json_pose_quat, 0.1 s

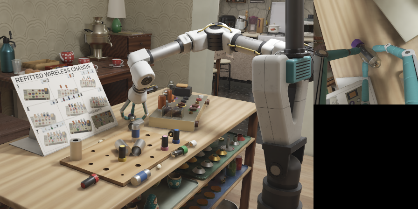R 722 -10 32, 52 -31 -79, -54 60 -59, 34, tips 0 -21 198, 23 11 199, -22 11 199. Base. Camera -417 1094 548, 64 -71 -28, -74 -67 3
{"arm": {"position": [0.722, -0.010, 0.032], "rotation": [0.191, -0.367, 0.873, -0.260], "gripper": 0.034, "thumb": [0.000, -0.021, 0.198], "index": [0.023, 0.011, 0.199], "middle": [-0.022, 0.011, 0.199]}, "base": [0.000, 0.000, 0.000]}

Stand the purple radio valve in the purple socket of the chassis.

{"arm": {"position": [0.720, -0.010, 0.047], "rotation": [0.190, -0.367, 0.873, -0.260], "gripper": 0.019, "thumb": [0.000, -0.013, 0.195], "index": [0.004, 0.004, 0.193], "middle": [-0.004, 0.003, 0.194]}}
